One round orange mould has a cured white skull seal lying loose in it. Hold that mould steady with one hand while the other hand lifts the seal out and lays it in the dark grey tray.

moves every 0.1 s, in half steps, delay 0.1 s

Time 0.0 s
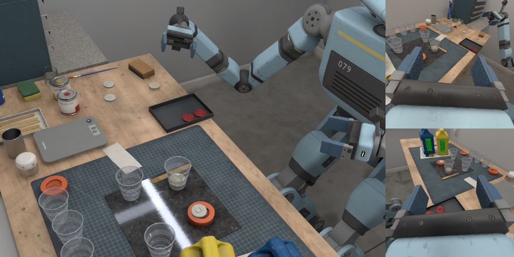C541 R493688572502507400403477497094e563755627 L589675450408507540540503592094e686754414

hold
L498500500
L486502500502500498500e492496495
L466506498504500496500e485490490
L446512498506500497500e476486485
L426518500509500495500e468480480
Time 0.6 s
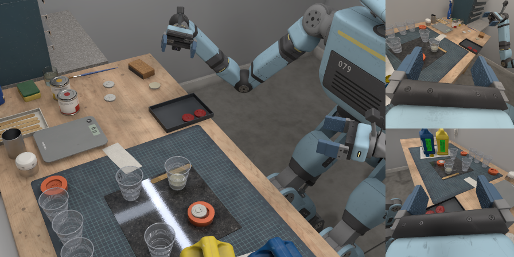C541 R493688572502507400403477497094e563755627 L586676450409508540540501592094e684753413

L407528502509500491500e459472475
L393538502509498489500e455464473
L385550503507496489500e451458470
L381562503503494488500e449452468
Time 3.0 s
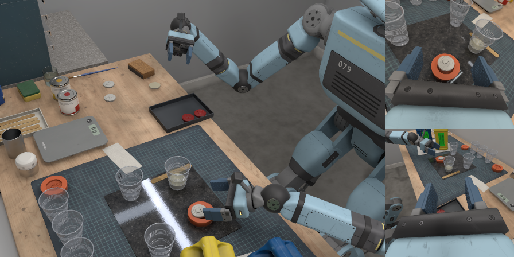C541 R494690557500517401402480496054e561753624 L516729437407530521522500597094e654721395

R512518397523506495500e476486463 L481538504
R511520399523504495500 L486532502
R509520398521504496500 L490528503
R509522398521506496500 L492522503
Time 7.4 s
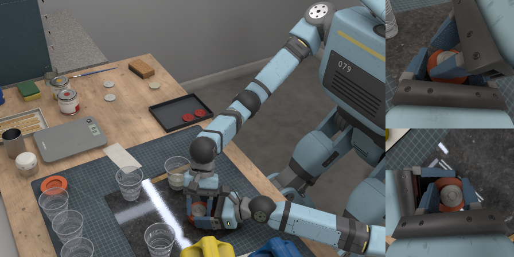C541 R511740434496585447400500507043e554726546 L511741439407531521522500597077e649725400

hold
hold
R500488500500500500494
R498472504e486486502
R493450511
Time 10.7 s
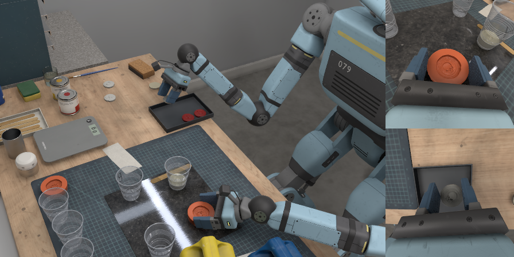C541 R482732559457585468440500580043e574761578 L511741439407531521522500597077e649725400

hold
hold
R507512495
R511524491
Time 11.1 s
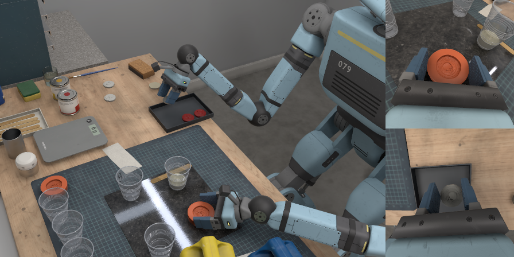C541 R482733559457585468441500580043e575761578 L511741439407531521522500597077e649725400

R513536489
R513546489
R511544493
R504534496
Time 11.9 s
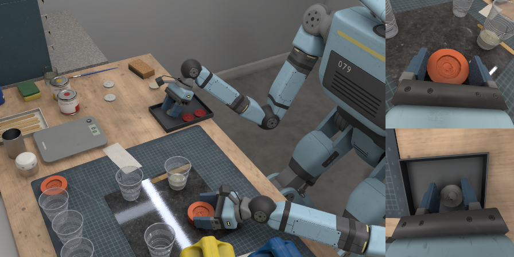C541 R485746557457585468441500580043e584767579 L511741439407531521522500597077e649726400

hold
R498502500500500500511 L500500500500500500518
hold
R500502500
hold
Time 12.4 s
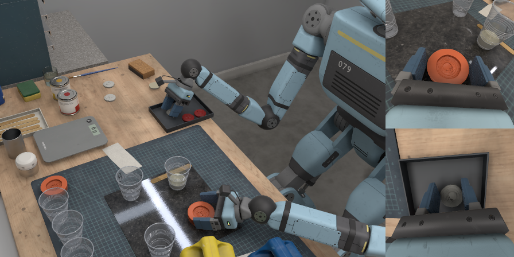C541 R485746557457585468441500580044e584766579 L511741439407531521522500597093e649726400

hold
hold
R500492500 L504494498
R500478500 L512482497
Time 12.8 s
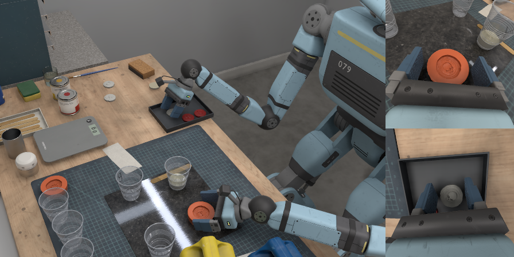C541 R485746557457585468441500580054e585767579 L511741439407531521522500597094e649726400

R500454500 L525462495
R504430502 L537440492e530476469
R506416505 L544430489e534468464
R506418505 L543432491e534470468
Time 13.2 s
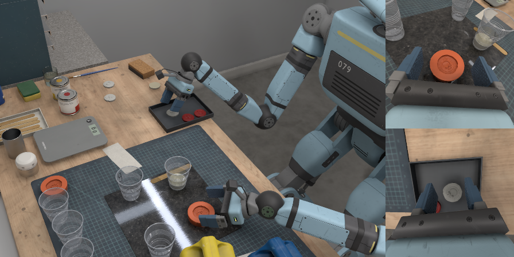C541 R485739557457585468441500580054e580764577 L515735438407531521522500598094e654723396

R506434505 L535444494
R504456504 L523462495
R502478502 L510480497
hold
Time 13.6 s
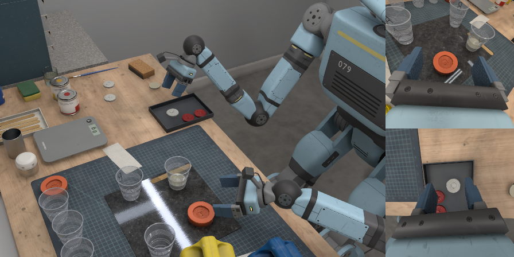C541 R486722558457585468441500580054e571759575 L524721436407531521522500598094e659718391

L500500500
hold
hold
R500500500
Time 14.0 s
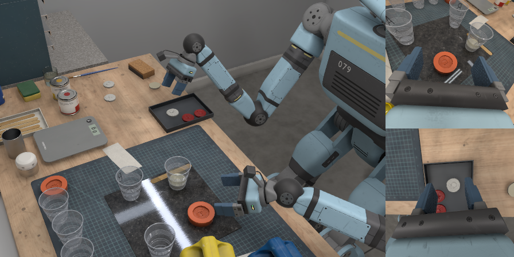C541 R486721558457585468441500580054e571758575 L524720436407531521522500597094e660717391

hold
hold
hold
hold
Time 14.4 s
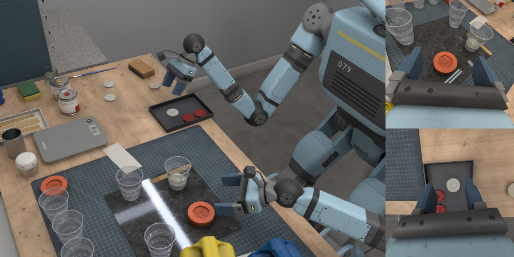C541 R486721558457585468441500580054e571758575 L524720436407531521522500597094e660717391

done
